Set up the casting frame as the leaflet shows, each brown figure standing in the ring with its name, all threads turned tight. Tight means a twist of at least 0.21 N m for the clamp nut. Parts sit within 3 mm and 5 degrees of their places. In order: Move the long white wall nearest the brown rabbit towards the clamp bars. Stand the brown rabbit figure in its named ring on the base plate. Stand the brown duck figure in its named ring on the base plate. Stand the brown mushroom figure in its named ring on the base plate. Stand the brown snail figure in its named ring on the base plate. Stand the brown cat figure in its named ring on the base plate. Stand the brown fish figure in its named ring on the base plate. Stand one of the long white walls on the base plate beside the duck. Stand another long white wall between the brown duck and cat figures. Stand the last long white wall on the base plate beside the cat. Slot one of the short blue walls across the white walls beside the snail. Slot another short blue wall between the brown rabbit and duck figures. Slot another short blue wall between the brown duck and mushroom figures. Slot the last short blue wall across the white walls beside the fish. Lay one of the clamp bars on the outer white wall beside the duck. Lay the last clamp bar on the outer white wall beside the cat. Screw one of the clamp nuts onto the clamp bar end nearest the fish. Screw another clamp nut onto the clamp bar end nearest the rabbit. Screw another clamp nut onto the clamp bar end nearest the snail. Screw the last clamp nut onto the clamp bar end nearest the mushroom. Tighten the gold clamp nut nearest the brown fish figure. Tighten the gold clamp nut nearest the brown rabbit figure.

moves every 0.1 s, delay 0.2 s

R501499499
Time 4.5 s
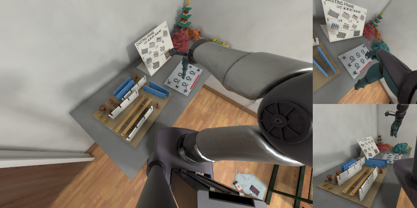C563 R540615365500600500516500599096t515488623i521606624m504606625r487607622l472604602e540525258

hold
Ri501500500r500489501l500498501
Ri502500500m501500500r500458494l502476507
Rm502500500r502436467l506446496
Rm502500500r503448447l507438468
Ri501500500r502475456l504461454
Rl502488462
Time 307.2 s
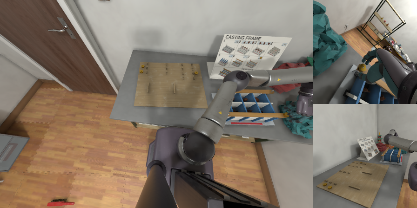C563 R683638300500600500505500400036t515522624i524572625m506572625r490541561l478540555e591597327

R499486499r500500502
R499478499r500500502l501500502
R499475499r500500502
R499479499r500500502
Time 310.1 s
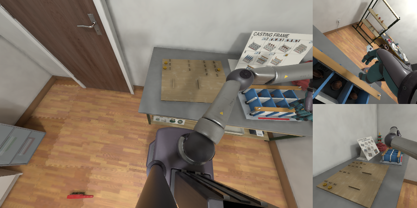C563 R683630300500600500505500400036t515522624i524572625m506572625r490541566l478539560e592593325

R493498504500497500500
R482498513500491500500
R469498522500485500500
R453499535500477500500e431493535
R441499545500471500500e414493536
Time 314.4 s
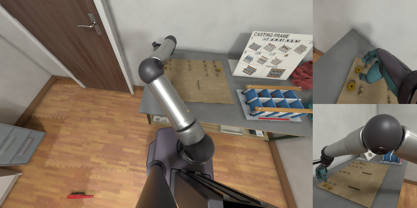C563 R521651432500600500515500599037t515521624i524573625m506573625r490541566l478539560e494576323

hold
hold
R502499499500500500500
hold
hold
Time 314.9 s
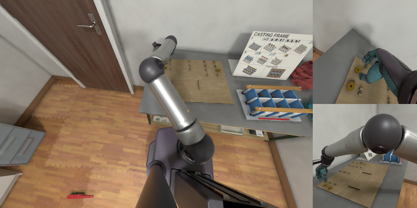C563 R522651432500600500514500599037t515521624i524573625m506573625r490541566l478539560e495575323

R501503498
R501508498
R501518498
R501524498
R501525498
R501519498
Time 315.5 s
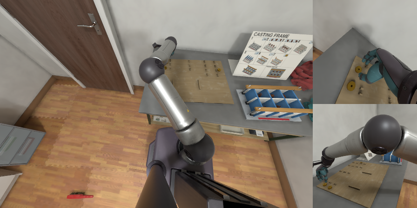C563 R522654432500600500514500599037t515521624i524573625m506573625r490541566l478539560e495576323

R501511499
hold
hold
Rt500504500i500496500m500495500
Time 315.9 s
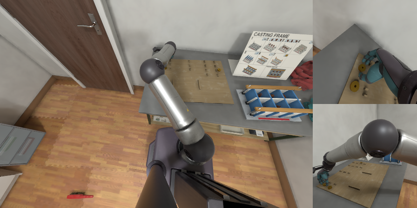C563 R522661432500600500514500599037t515521624i524573625m506573625r490541566l478539560e495578325

hold
Ri500496500m500495500
Rt500503500i500496500m500495500
Ri500496500m500495500
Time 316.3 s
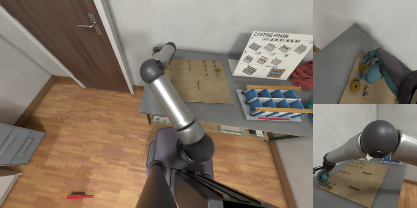C563 R522661432500600500514500599032t515523624i524571625m506570625r490541566l478539560e495579325

Rt500502500i500496500m500495500
Rt500503500i500496500m500495500
Ri500496500m500495500
Rt500498500i500495500m500499500
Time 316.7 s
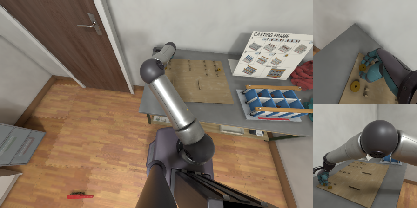C563 R522661432500600500514500599024t515526624i524566625m506564625r490541566l478539560e495579325

Rt500502500i499499500m500499499
Rt501508498i499498499m500497498r500500498l501500498
Rt501513498i499498499m500495498r500500497
Rt501509498m500496499l501500497
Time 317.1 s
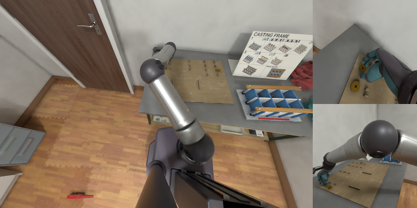C563 R522661432500600500514500599022t515525624i524563626m506562626r490541566l478539560e495579325

Ri499496499m500495499r500500497
Rt500508498i499495499m500495498r500500497l501500498
Rl501500498
Rt500509498r500500497l500500498
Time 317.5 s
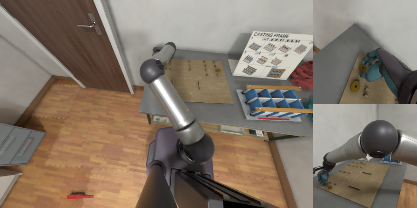C563 R522661432500600500514500599020t515528624i523564625m506561626r490541562l479539557e495579325

Rl500500498
Rm500495498r500501497l500500498
Rt500510498r500501497l500501498
Rl500501498
Rr500501498
Rt500511497i500495498l500501499
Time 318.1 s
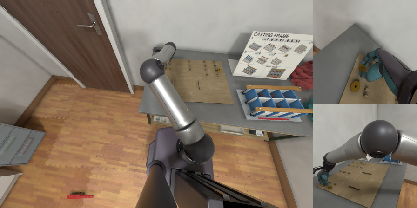C563 R522661432500600500514500599020t515528624i523564625m506561625r490541558l479540553e495579325

Rm500494498r500501499l500501499
R503494498r499501499
R507486495e500495497
R517469489t501512497i499495499
